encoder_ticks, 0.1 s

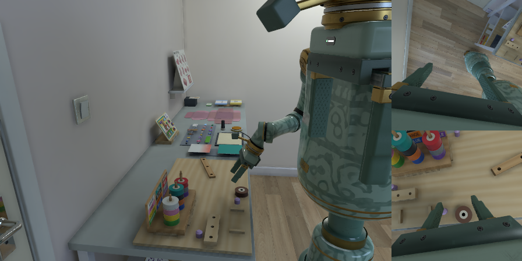R joints -14 41 -29 131 24 -86 77, 315 -245 104, 53 -4 -85, -6 -100 0, 66. L joints 17 138 -16 115 162 -91 32, 292 449 500, 0 0 -100, 0 -100 0, 110. Torso joints 451. Base. Camera 441 725 611, 2 -95 -31, -100 -1 -3
1891,2511,1716,3540,2323,1066,2924,66,2246,3619,1865,3353,3886,1016,2416,110,451,0,0,2048

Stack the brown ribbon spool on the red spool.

1832,2535,1703,3524,2242,1150,2934,66,2246,3620,1866,3352,3887,1015,2415,110,450,0,0,2048
